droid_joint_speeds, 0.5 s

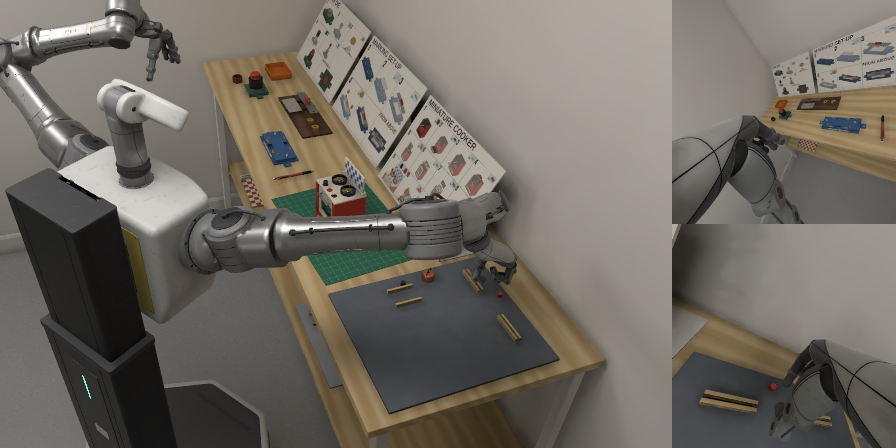R joints 100 91 -123 90 -110 51 -98, 581 -596 65, -2 0 -100, 61 -79 -1, 12, tips 16 31 122, 18 71 124, 7 47 80, -11 43 71. L joints 66 102 -24 136 94 -96 74, 465 379 379, 0 0 -100, -95 -32 0, 104, tips 9 10 133, 25 -112 135, 6 -113 135, -11 -113 131. Torso joints 624. Base. Camera -575 -926 1148, 64 44 -63, 59 -81 3

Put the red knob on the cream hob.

[-0.14, -0.10, 0.02, -0.27, 0.14, -0.18, -0.19, 0.89, 0.000, 0.000, 0.000, 0.000, 0.000, 0.000, 0.000, 0.000, 0.000, 0.000, 0.000, 0.000, 0.00, 0.00, 0.00, 0.00, 0.00, 0.00, 0.00, 0.00, 0.000, 0.000, 0.000, 0.000, 0.000, 0.000, 0.000, 0.000, 0.000, 0.000, 0.000, 0.000, 0.000, 0.000, 0.000, 0.000]
